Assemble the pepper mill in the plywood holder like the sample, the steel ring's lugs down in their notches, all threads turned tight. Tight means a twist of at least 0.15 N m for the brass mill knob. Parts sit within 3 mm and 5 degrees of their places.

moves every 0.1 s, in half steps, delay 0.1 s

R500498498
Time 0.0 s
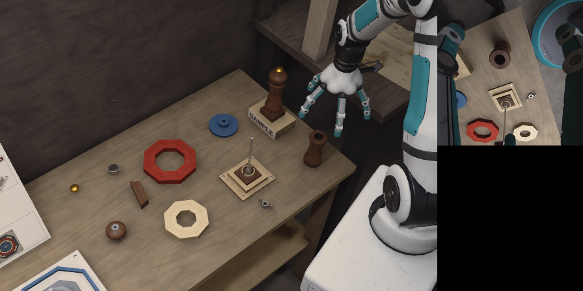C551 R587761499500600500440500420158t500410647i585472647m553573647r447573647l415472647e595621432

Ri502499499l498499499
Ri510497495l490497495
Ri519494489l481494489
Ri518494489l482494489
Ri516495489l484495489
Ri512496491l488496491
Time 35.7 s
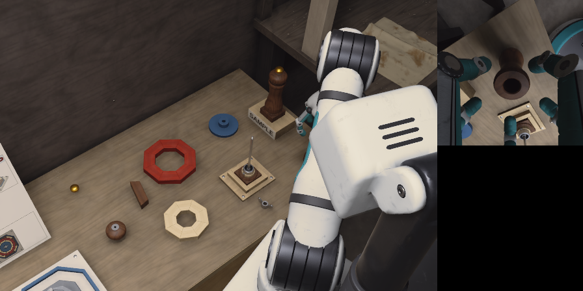C551 R584791505500600500430500429082t500451647i546485647m529540646r471539647l454485647e564661432

R500528496t500511500i489504500m493491500r507491500l511504500
R500520496t500511500i489504500m493490500r507490500l511504500
R500508498t500511500i490504500m493490500r507490500l510503500
Rt500505500i495502500m497495500r503496500l505501500
Rt500502499i498501499m499498499l503501499
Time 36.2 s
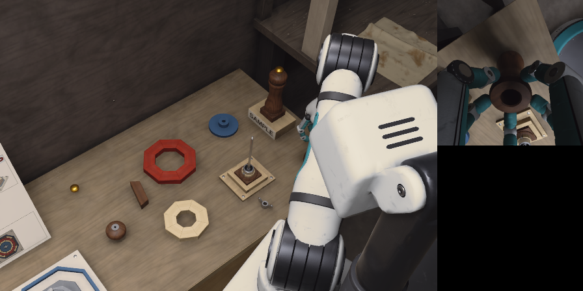C551 R584798505500600500430500429053t500466647i532490647m521529647r480528647l468490647e565665434

Rt500509496i488504494m492490494r507490494l513504494
Rt500516493i478507489m486481489r513482489l522507489
Rt500520490i472509485m483476485r517477485l528509485
Ri473508486m483477486r516478486
hold
R496482496t500519491
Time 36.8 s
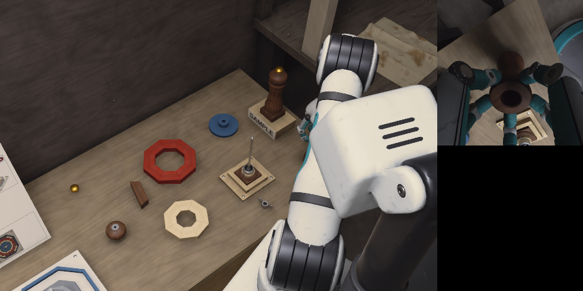C551 R584798505500600500430500429047t500469646i529491646m519526646r481525646l470491646e565665434

R492454494l527508485
R478430490500498500500
R460416485
R446412479500496500500
R442410477
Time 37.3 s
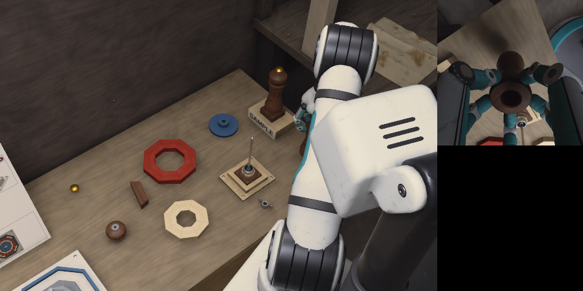C551 R577783503500600501431500428047t500469646i529491646m519526646r481525646l470491646e561655428

R442410479498496500500
R444410479498496500500
R444410479
R444410477500496502500
R440414477m483479487l527507486
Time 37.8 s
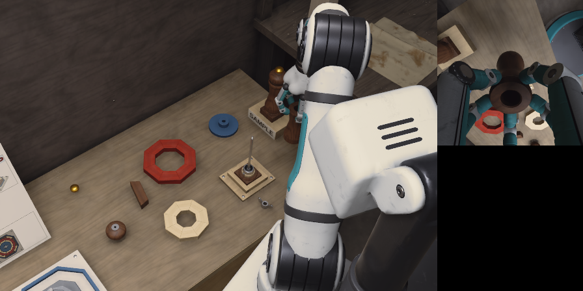C551 R563762498501600500433501426047t500469646i529491646m519526646r481525646l470491646e552640415

R433420475498496500500
R423438472498496500500
R411462468
R413484470500498502500
R429502475
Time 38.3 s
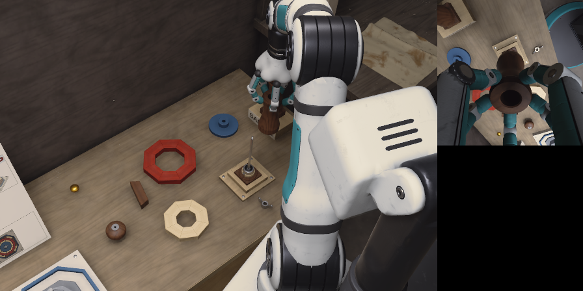C551 R541744490500600500436500423047t500469646i529491646m519526646r481525646l471491646e544630402

R456510483500498500500
R482504490
hold
Rm482479487r517479487
hold
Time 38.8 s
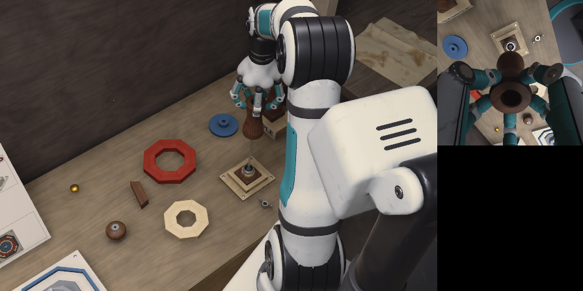C551 R533745487500600500437501423047t500469646i529491646m519526646r481525646l471491646e541629400

hold
hold
hold
R502498498
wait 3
R500528498
R500560498
R500586498
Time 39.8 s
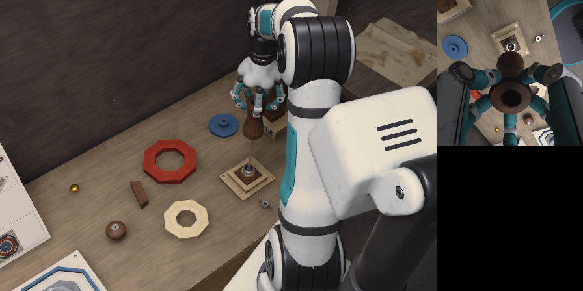C551 R533747487500600500437500423047t500469646i529491646m519526646r481525646l471491646e541630401

R502598498
R502606496
R502602496
R500586498
R500568498
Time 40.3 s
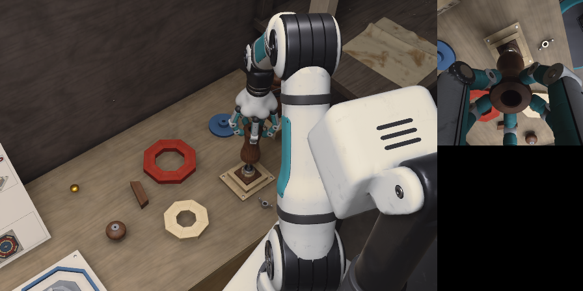C551 R533774487500600500437500423047t500469646i529491646m519526646r481525646l471491646e540639415

R500550498
R502536496
R502526496r518479486l527506486
R500520496
R500510498
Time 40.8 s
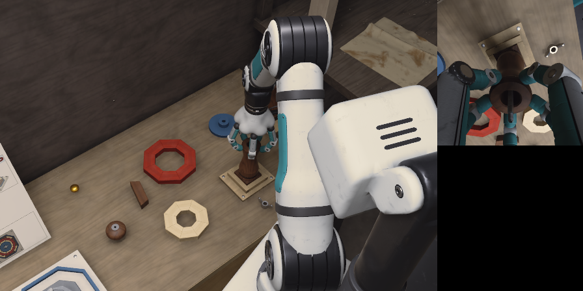C551 R533788487500600500437500423047t500469646i529491646m519526646r481525646l471491646e539646423

hold
hold
Rt500514494i480506491m486484491r514484490l521505490
R500496498t500505498i493502497m495494497r505494497l508502497
R500494498t500499500i500500501m500500501r500500501l500500501
R502488498i501500500m500501500r500501500l499500500
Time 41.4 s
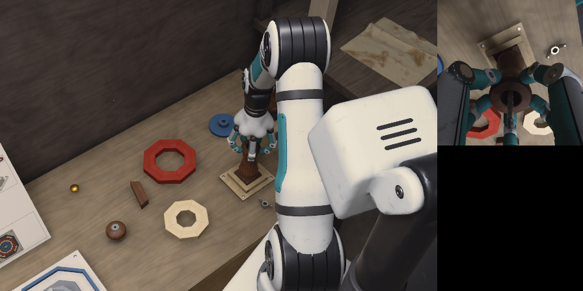C551 R533789487500600500437500423049t500468646i530490646m519527646r481526646l470491647e539647423

R502464498
R500436496t500500499i500500499m500500499r500500499l500500499
R494414492t500497499i502499499m501502499r499502499l498499499
R482410486t500493500i507497500m504505500r496505500l493497500
R449440473498498500500t500489501i510496500m506508500r494508500l489496500
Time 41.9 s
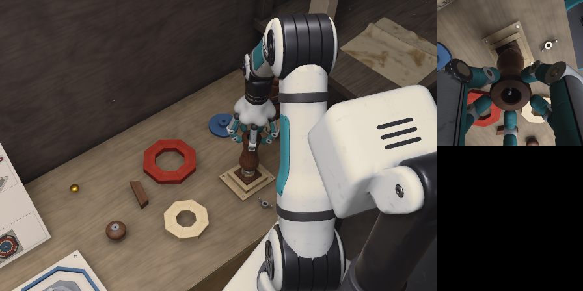C551 R532775486500600501436501423054t500465646i532490646m521529646r480528646l467490646e539640416

R419482456498496500500t500489501i511496500m507509500r493509500l489496500
R403506448500494500500t500491500i509497500m506508500r494508500l491497500
R403512448500494500500i506498500m503504500
R407518448t500497500
R409526450500496502500
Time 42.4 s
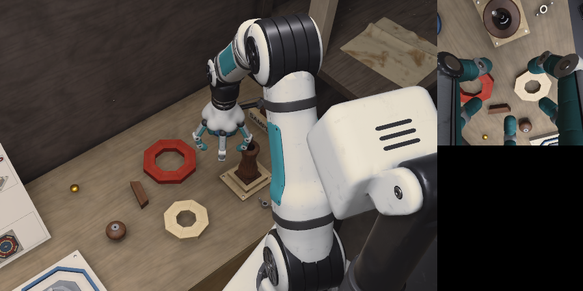C551 R510772474501600500440501420080t500452646i545485646m528539646r472539646l454485647e531635408

R411534450500494502500
R413540452500494502500
R415544452498494502500
R415546452
R415548454500496502500
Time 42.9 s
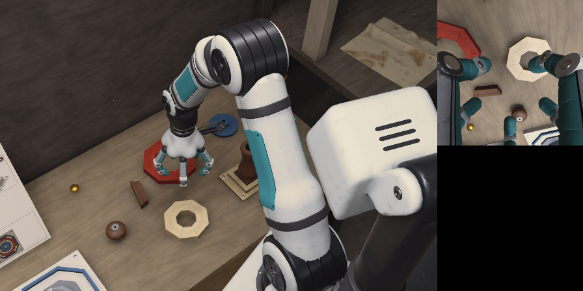C551 R486783461500600500444500417081t500451647i546485646m528539646r471539646l454485647e518638407

R415548454500494502500
R415546454500494502500
R417546452500496502500
R417546454500496502500
R415546454500496500500
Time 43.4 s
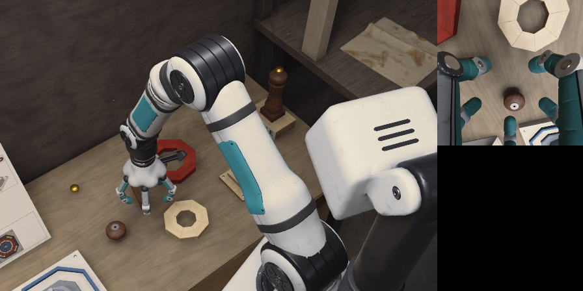C551 R465794450500600500447500415081t500451647i546485646m528539646r471539646l454485647e502647407

R415546454500496500500
R421548456500494502500
R443550469
R470546483500498502500
R490528492
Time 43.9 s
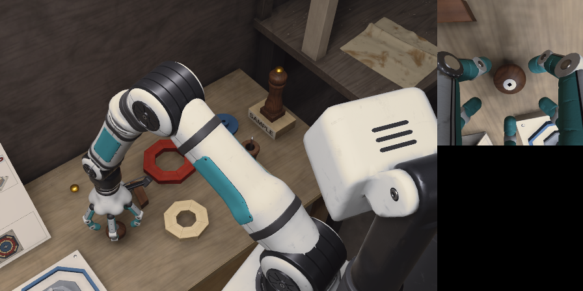C551 R443809438501600500450500413081t500451647i546485646m528539646r471539646l454485647e486659405

hold
hold
hold
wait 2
R504498502
hold
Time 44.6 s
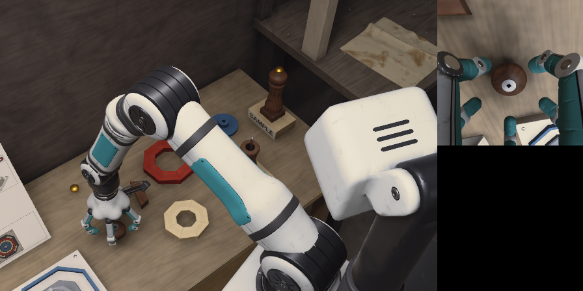C551 R442812437500600500451500413081t500451647i546485646m528539646r471539646l454485647e484662405

hold
hold
R502512502t500503500i497501500m498497500r502497500l503501500
R502524504t500507500i494502500m496494500r504495500l507502500
R504528502t500510500i491503500m494492500r506492500l510503500
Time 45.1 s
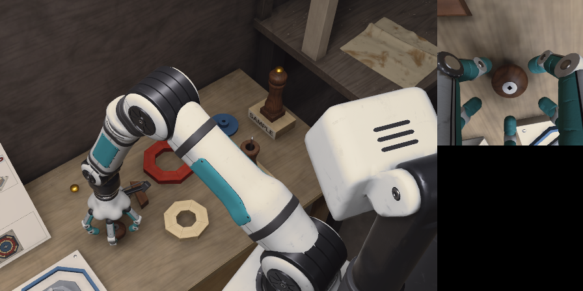C551 R442814438500600500451500413079t500453647i545485646m527538646r472538646l455486647e484663406

R502524502t500511500i489504500m494491500r507491500l511503500
R502522500t500511500i489504500m493491500r507491500l511503500
R502520500t500511500i489504500m493490500r507491500l511504500
R504512500t500505500i495502500m497496500r503496500l504502500
Rt500505497i493502497m496494496r504494497l508503496
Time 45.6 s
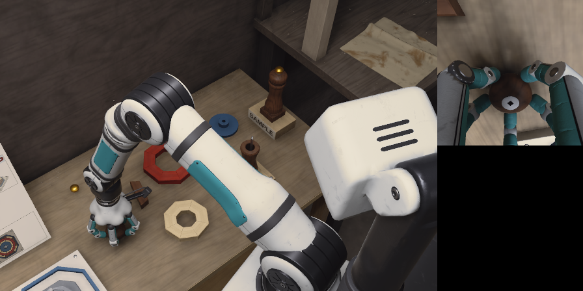C551 R442820438500600500451500413051t500467647i532490647m520527647r480527647l468490648e482668408

R502500500t500512494i484505492m489485491r510485492l518505491
Rt500519491i475507487m484478486r515478486l527508486
hold
Rt500518492i477507488l525508487
R502494500m485480488r514480488
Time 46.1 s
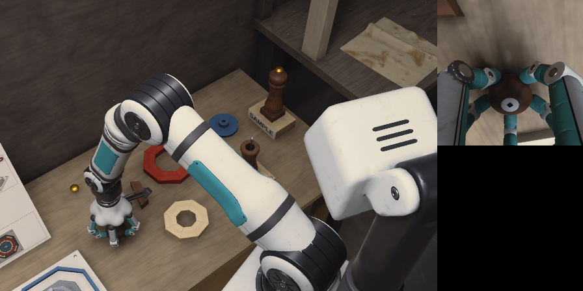C551 R442821438500600500451500413048t500468646i530490646m519526645r482526645l469490646e482669408

R504470500
R508444504
R524424511500504500500
R544418521500506500500
R563426533500510500500
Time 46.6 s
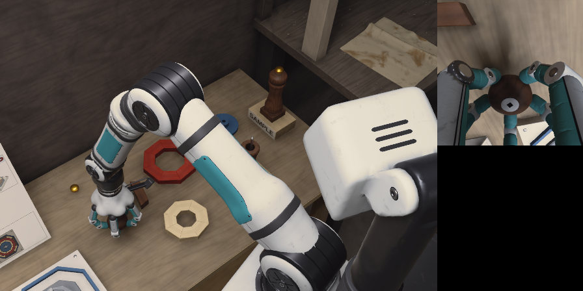C551 R445808440500600500449500414048t500468646i530490646m519526645r482526645l469490646e486661406

R575438538500512500500
R579446540498512500500
R581446540500512500500
R581446542500514498500
R581444540500514498500
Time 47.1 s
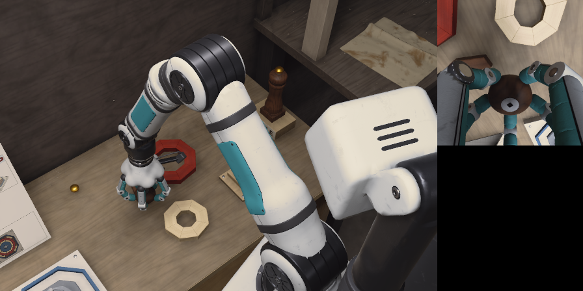C551 R465792450499600500440500420048t500468646i530490646m519526645r482526645l469490646e502646407

R579446540500514498500
R579446540500512500500
R581446540500512500500r513480489l526507487
R581448540500512498500
R583452540500512498500
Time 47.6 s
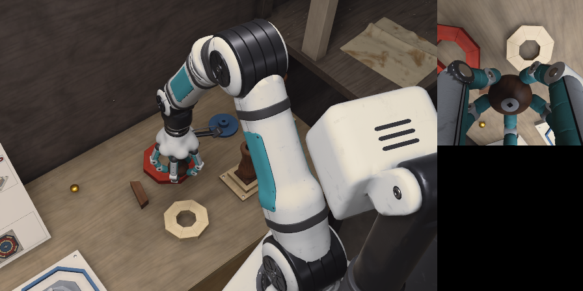C551 R487778462499600500430499428048t500468646i530490646m519526645r481526645l469490646e518637405

R585456542500512498500
R587464544500512500500
R587472544500512500500
R589478546500510498500
R591484546500508498500
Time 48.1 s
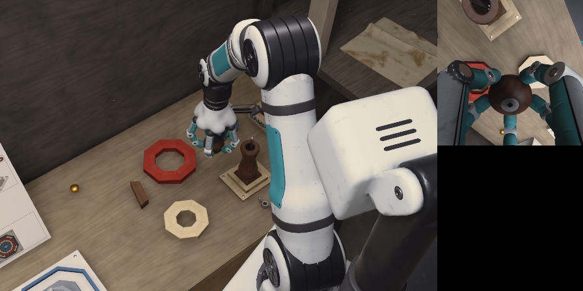C551 R509768474499600500423499436048t500468646i530490646m519526645r481526645l469490646e530633405

R593492546502508498500
R589498544502508500500
R575502536500506500500
R557504527500504498500
R530502513
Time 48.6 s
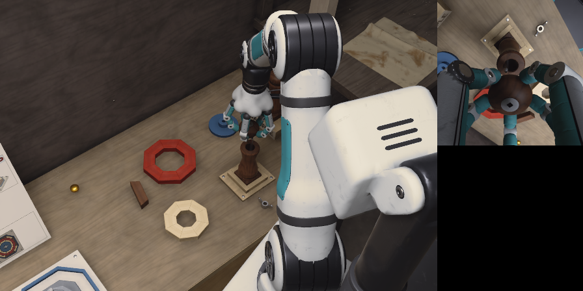C551 R530767485499600500419499441048t500468646i530490646m519526645r481526645l469490646e539636411

hold
hold
hold
hold
hold
R500498496
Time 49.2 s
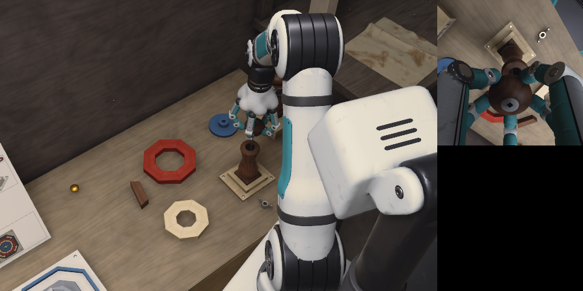C551 R534768487500600500419500442048t500468646i530490646m519526645r481526645l469490646e540637412

hold
Rt500518491m485481489r512479489
hold
hold
R498508496
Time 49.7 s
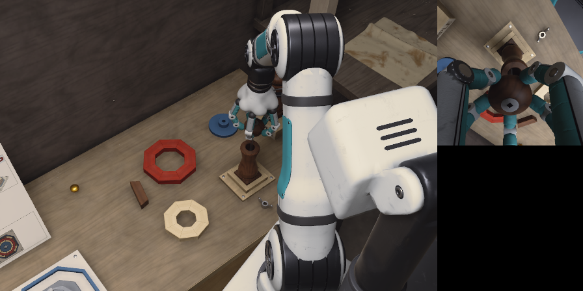C551 R534768487500600500419500442048t500468646i530490645m518526645r481526646l469490646e540637412

R496520496
R498524498
R500524498
R500524498
R500526498
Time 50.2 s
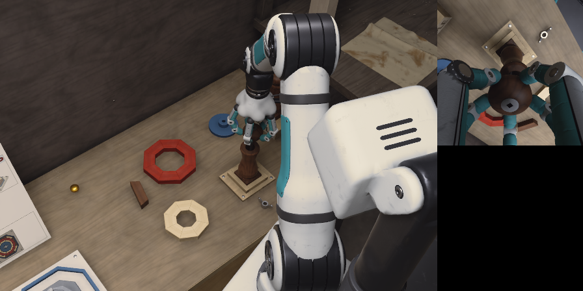C551 R533773487500600500419500442048t500468646i530491645m518526645r481526646l469490646e540639414

R502534498
R502538498
R500534498
R500524496t500517492m486479488r515480488l525508487
R500526496
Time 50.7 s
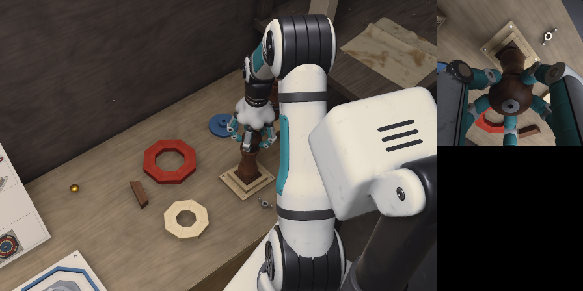C551 R533780487500600500419501442048t500469645i530491645m518526645r481526646l470490646e539642419

hold
hold
R502512496
R502500496
R502488496
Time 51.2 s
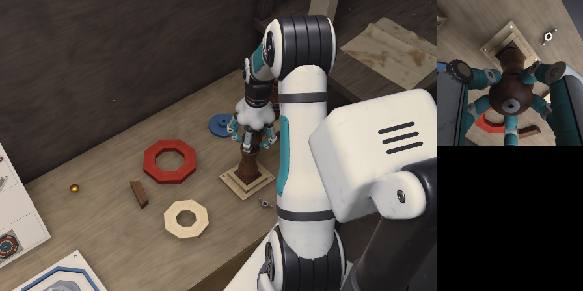C551 R533780487500600501419501442048t500469645i530490645m519526645r482527645l470490645e539642419

R502478496
R502480498
hold
hold
hold
R500514498
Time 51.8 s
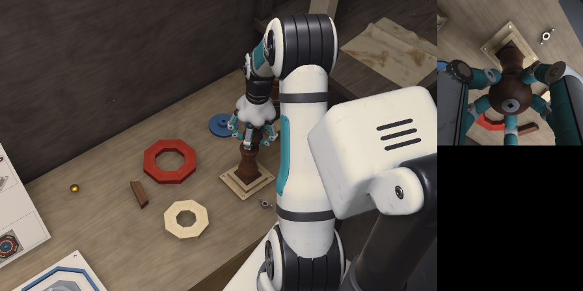C551 R533777487500600500419500442048t500468645i530490645m519526645r482526645l470490645e540641417

R500528496
R500530496500502500500
R500524496
R500526496
hold
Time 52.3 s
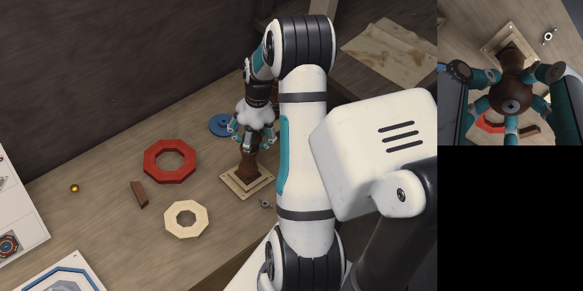C551 R533780487500600501418501443048t500469645i530490645m519526645r482527645l470490645e539642419

hold
R500512496
R500500496
R502488496
R502478496
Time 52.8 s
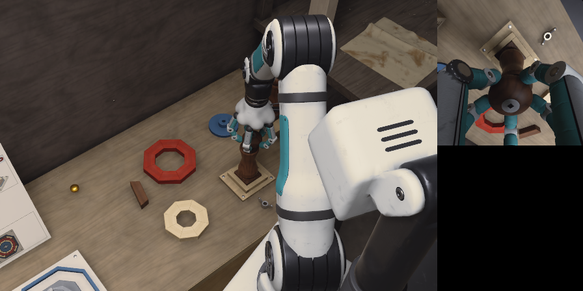C551 R533780487501600500418501443048t500468645i530490645m519526645r482526645l470490645e539642418

R502480498
hold
R500496498
hold
R500500498
R500514498
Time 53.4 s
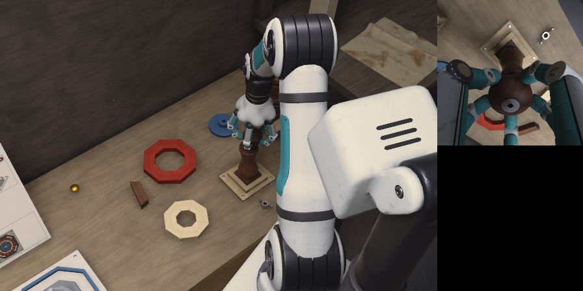C551 R533777487500600500418500443048t500468645i530490645m519526645r482526645l470490645e539641417

R500528498
R500530498
R500522498
hold
R502500496
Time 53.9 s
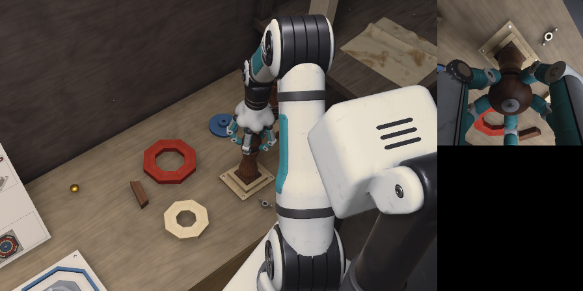C551 R533783487500600500418500443048t500468645i530490645m519526645r482526645l470490645e539644420

hold
hold
Rt500513495i482506492m488485492r511485492l519506492
Rt500505499i494502498m496495498r504495498l507502498
Rt500499500i500500501m500500501r500500501l501500500
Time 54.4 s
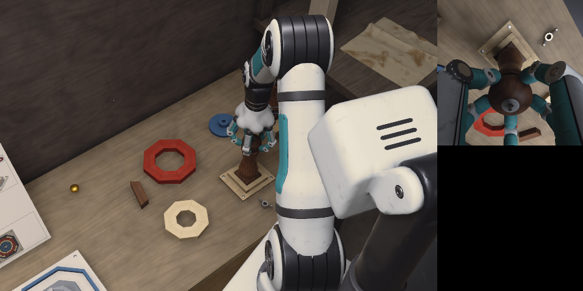C551 R533784487500600500418500443048t500468645i530490645m519526645r482526645l469490645e539644420

Ri501500500m501500500r500501500l500500499
Rt500500499m500500499l500500499
Rt500500499i500500499m500500499r500500499l500500499
Rt500498500i502499500m501502500r499501500l498500500
Rt500498500i502499500r499502500
Rr499502500
Ri501500500m501502500r499501500l499499500
Rt500498500i502500500r498501500l498499500
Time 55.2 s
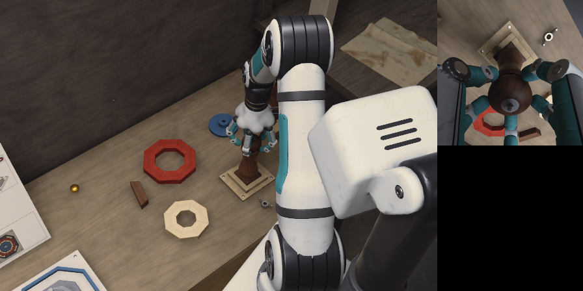C551 R533784487500600500418500443057t500464646i534488646m522529646r480530646l466489646e539644420

R500496498t500498501i502500501m501502501r498501501l498499501
Rt500498501m501502501l498499501
R500496498i502499501r499501501
R502490498r499501500
R502466498i501500500l499500500
R498440498
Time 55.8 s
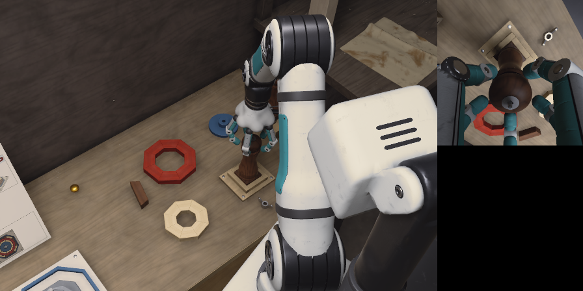C551 R533783487500600500418500443061t500461646i537488647m523531647r478531647l464488646e539643420

R484424496
R464424493500498500500
R434462491
R410506490
R400530490500498500500
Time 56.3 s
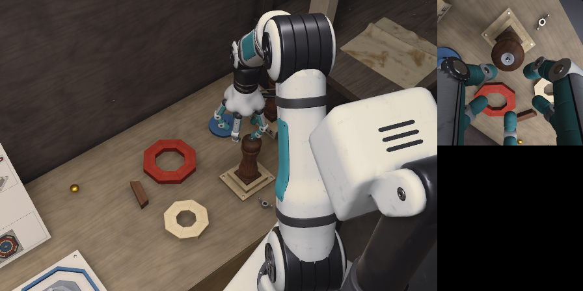C551 R525767486500600500419501442062t500461646i537488646m523531647r477532646l463488647e537636411

R400532492500498502500
R402534490500498502500
R402534488500498502500
R402532488500498502500
R402532490500498502500
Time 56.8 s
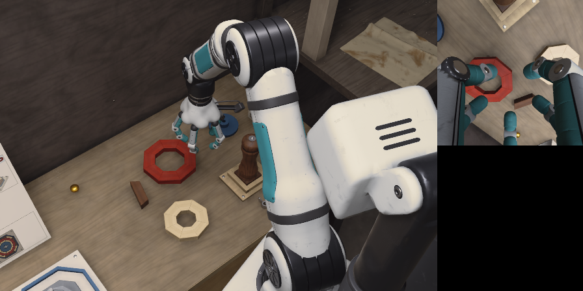C551 R495777483500600500420500440062t500461646i537488646m523531647r477532646l463488647e524642415

R402532490500498500500
R402532488500498500500
R402532488500498502500
R404534490500498502500
R404534490502498502500
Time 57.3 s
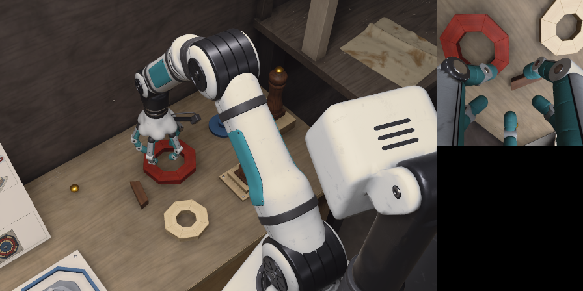C551 R468786480501600500421500439062t500461646i537488646m523531647r477532646l463488647e509652418

R402532490502498502500
R402532490500498502500
R404532490500498502500
R404532490
R402532490500498500500
